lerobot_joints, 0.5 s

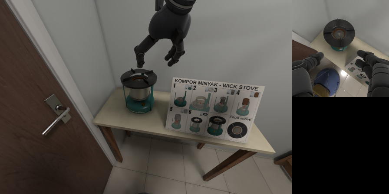R joints 147 31 -95 133 -65 23 -96, 523 22 389, 43 25 -87, 48 -87 -1, 100, tips 0 -62 177, 15 60 179, -15 60 178. Torso joints 510. Base. Head 8 40. Camera 138 8 536, 76 10 -65, 13 -99 0
{"j1.pos": 147.3, "j2.pos": 31.5, "j3.pos": -94.7, "j4.pos": 133.2, "j5.pos": -65.0, "j6.pos": 22.9, "j7.pos": -96.2, "grip.pos": 65, "thumb_x.pos": 0.0, "thumb_y.pos": -62.1, "thumb_z.pos": 176.7, "index_x.pos": 15.2, "index_y.pos": 59.8, "index_z.pos": 178.5, "middle_x.pos": -15.2, "middle_y.pos": 60.4, "middle_z.pos": 178.2, "t1.pos": 510.5, "forward.pos": 0.0, "left.pos": 0.0, "turn_left.pos": 0.0, "pan.pos": 7.7, "tilt.pos": 40.1}

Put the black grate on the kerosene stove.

{"j1.pos": 147.3, "j2.pos": 31.5, "j3.pos": -94.6, "j4.pos": 133.3, "j5.pos": -65.0, "j6.pos": 23.0, "j7.pos": -96.1, "grip.pos": 66, "thumb_x.pos": 0.0, "thumb_y.pos": -62.3, "thumb_z.pos": 176.7, "index_x.pos": 15.2, "index_y.pos": 60.2, "index_z.pos": 178.5, "middle_x.pos": -15.2, "middle_y.pos": 60.8, "middle_z.pos": 178.2, "t1.pos": 510.5, "forward.pos": 0.0, "left.pos": 0.0, "turn_left.pos": 0.0, "pan.pos": 7.7, "tilt.pos": 40.1}
